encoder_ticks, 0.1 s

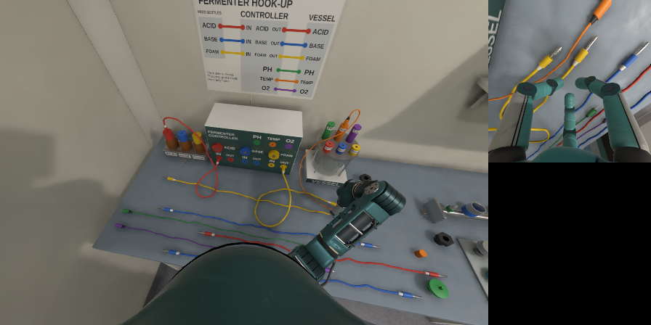R joints 56 26 104 28 -100 141, 370 -352 60, -3 -4 -100, -99 10 3, 22, tips 0 -20 153, 17 10 152, -17 10 152. Torso joints 657. Base. Camera 105 -1 695, 61 -1 -79, -1 -100 0
2685,2347,3228,2364,907,3655,22,0,-20,153,17,10,152,-17,10,152,657,0,0,2048

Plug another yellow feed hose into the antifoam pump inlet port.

2679,2353,3225,2363,906,3658,25,0,-21,153,18,10,153,-18,11,153,657,0,0,2048
